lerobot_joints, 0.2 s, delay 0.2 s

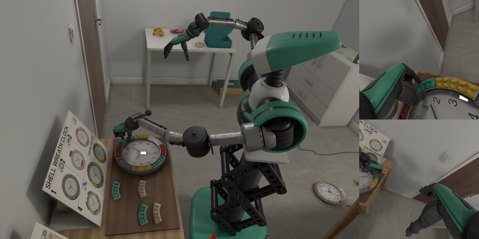R joints 3 115 22 117 101 -66 37, 442 -309 409, 0 0 -100, 100 0 0, 96, tips 15 -12 123, 21 106 124, 4 106 125, -13 107 122, -28 104 102. L joints 73 6 -82 43 68 -43 7, 655 -13 53, -1 0 -100, -85 53 1, 11, tips 15 -28 125, 15 -65 126, 7 -44 67, -10 -42 59, -22 -41 54. Torso joints 316. Base. Camera 369 909 955, 1 -79 -62, -99 -9 10
{"right_j1.pos": 3.3, "right_j2.pos": 114.7, "right_j3.pos": 22.0, "right_j4.pos": 116.7, "right_j5.pos": 100.8, "right_j6.pos": -66.2, "right_j7.pos": 36.7, "right_grip.pos": 100, "right_thumb_x.pos": 14.9, "right_thumb_y.pos": -12.0, "right_thumb_z.pos": 123.1, "right_index_x.pos": 21.1, "right_index_y.pos": 105.6, "right_index_z.pos": 124.2, "right_middle_x.pos": 3.9, "right_middle_y.pos": 106.3, "right_middle_z.pos": 125.3, "right_ring_x.pos": -12.6, "right_ring_y.pos": 106.7, "right_ring_z.pos": 121.6, "right_little_x.pos": -28.2, "right_little_y.pos": 104.4, "right_little_z.pos": 102.2, "left_j1.pos": 72.9, "left_j2.pos": 6.3, "left_j3.pos": -81.9, "left_j4.pos": 42.9, "left_j5.pos": 67.6, "left_j6.pos": -43.0, "left_j7.pos": 7.4, "left_grip.pos": 12, "left_thumb_x.pos": 15.5, "left_thumb_y.pos": -27.9, "left_thumb_z.pos": 124.5, "left_index_x.pos": 15.5, "left_index_y.pos": -65.0, "left_index_z.pos": 125.5, "left_middle_x.pos": 6.7, "left_middle_y.pos": -43.7, "left_middle_z.pos": 66.7, "left_ring_x.pos": -10.0, "left_ring_y.pos": -41.6, "left_ring_z.pos": 59.0, "left_little_x.pos": -21.6, "left_little_y.pos": -41.0, "left_little_z.pos": 53.6, "t1.pos": 316.4, "forward.pos": 0.0, "left.pos": 0.0, "turn_left.pos": 0.0}

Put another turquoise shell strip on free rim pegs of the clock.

{"right_j1.pos": 3.3, "right_j2.pos": 114.7, "right_j3.pos": 22.0, "right_j4.pos": 116.7, "right_j5.pos": 100.8, "right_j6.pos": -66.2, "right_j7.pos": 36.7, "right_grip.pos": 100, "right_thumb_x.pos": 14.9, "right_thumb_y.pos": -12.0, "right_thumb_z.pos": 123.1, "right_index_x.pos": 21.1, "right_index_y.pos": 105.6, "right_index_z.pos": 124.3, "right_middle_x.pos": 3.9, "right_middle_y.pos": 106.3, "right_middle_z.pos": 125.3, "right_ring_x.pos": -12.6, "right_ring_y.pos": 106.7, "right_ring_z.pos": 121.6, "right_little_x.pos": -28.2, "right_little_y.pos": 104.3, "right_little_z.pos": 102.2, "left_j1.pos": 73.1, "left_j2.pos": 6.4, "left_j3.pos": -81.9, "left_j4.pos": 43.3, "left_j5.pos": 67.5, "left_j6.pos": -43.2, "left_j7.pos": 7.6, "left_grip.pos": 15, "left_thumb_x.pos": 15.4, "left_thumb_y.pos": -25.3, "left_thumb_z.pos": 124.6, "left_index_x.pos": 15.3, "left_index_y.pos": -67.7, "left_index_z.pos": 125.6, "left_middle_x.pos": 6.6, "left_middle_y.pos": -43.7, "left_middle_z.pos": 66.6, "left_ring_x.pos": -10.5, "left_ring_y.pos": -41.2, "left_ring_z.pos": 59.5, "left_little_x.pos": -21.2, "left_little_y.pos": -41.0, "left_little_z.pos": 53.5, "t1.pos": 316.4, "forward.pos": -0.1, "left.pos": 0.0, "turn_left.pos": 0.0}
